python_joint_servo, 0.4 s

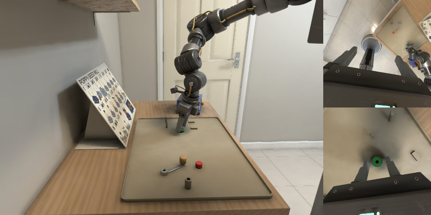R joints 46 63 -84 102 -59 -40 0, 383 -482 891, 13 -22 -97, -86 -51 0, 47. L joints 154 -13 -132 87 -27 64 -156, 455 -49 1431, 0 0 -100, 0 -100 0, 110. Torso joints 935. Base. Camera 876 193 1275, -48 -81 -34, -86 51 -1
right.servo_j([0.799, 1.105, -1.470, 1.786, -1.032, -0.700, 0.001])
right.gripper.move(0.047)
left.servo_j([2.683, -0.220, -2.307, 1.516, -0.464, 1.115, -2.723])
left.gripper.move(0.110)
torso.move(0.935)
base.move(0.000, 0.000, 0.000)

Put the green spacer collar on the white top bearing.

right.servo_j([0.783, 1.097, -1.473, 1.754, -0.988, -0.697, -0.037])
left.servo_j([2.683, -0.221, -2.307, 1.516, -0.464, 1.116, -2.723])
